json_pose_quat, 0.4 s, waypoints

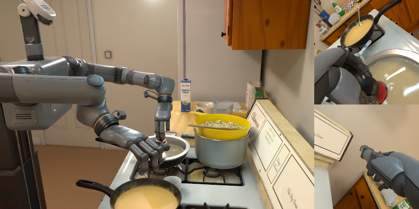R 503 -468 1165, 32 -26 -91, 71 -58 41, 0, tips 66 95 79, 27 81 104, 6 85 110, -16 79 105. L 526 43 1054, 1 1 -100, 6 100 1, 32, tips 17 -23 123, 26 -72 125, 6 -71 124, -13 -40 59. Base. Camera 568 -1065 1507, -5 96 -28, 100 4 -3
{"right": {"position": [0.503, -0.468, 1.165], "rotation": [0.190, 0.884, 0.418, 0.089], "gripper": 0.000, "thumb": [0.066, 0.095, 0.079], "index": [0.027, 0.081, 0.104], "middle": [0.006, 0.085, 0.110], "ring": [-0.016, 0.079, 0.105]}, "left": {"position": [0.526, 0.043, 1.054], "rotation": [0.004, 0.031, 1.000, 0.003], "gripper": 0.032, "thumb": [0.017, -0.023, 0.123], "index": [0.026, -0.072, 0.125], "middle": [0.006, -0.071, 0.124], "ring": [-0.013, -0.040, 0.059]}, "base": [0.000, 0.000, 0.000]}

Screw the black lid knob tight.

{"right": {"position": [0.504, -0.468, 1.164], "rotation": [0.190, 0.884, 0.418, 0.088]}, "left": {"position": [0.526, 0.040, 1.054], "rotation": [0.004, 0.438, 0.899, 0.002], "gripper": 0.017, "thumb": [0.017, -0.036, 0.120], "index": [0.025, -0.062, 0.123], "middle": [0.006, -0.064, 0.122], "ring": [-0.013, -0.041, 0.058]}}
